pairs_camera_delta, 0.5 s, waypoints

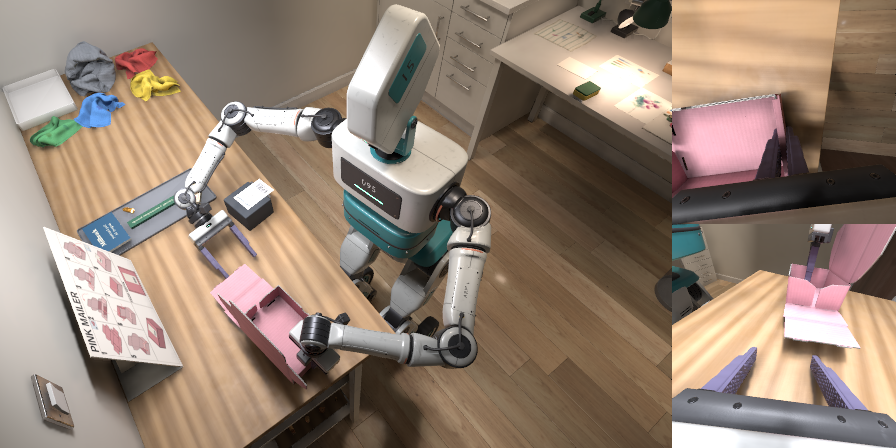R -301 126 1323, 62 78 12, -68 60 -41, 97. L -62 367 1135, -7 51 85, 73 61 -31, 9. Base. Camera 1157, -3 -59 -81

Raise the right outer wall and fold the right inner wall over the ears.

R: position x=+13 y=+21 z=-43 rotation rx=-15.0 ry=-23.0 rz=-3.9 grip=-44 | L: position x=-1 y=+0 z=+2 rotation rx=-2.9 ry=+3.1 rz=-2.0 grip=-8 | base forward=+0 left=+0 turn_left=+0.0
